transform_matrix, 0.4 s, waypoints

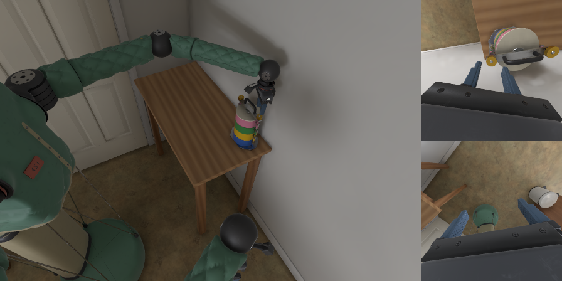R 761 -309 325, 0 0 -100, 0 -100 0, 110. L 974 339 305, 0 0 -100, -6 100 0, 45. Base. Camera 672 -508 1129, 5 63 -78, 100 -6 2
right matrix: 1.000 0.000 -0.002 0.761 0.000 -1.000 0.000 -0.309 -0.002 0.000 -1.000 0.325; gripper: 0.110
left matrix: -0.998 -0.059 0.003 0.974 -0.059 0.998 0.002 0.339 -0.003 0.002 -1.000 0.305; gripper: 0.045
base: 0.000 0.000 0.000

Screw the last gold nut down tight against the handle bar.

right matrix: 1.000 0.000 -0.002 0.760 0.000 -1.000 -0.001 -0.309 -0.002 0.001 -1.000 0.326
left matrix: -0.998 -0.059 0.005 0.903 -0.059 0.998 0.001 0.332 -0.005 0.001 -1.000 0.357; gripper: 0.077
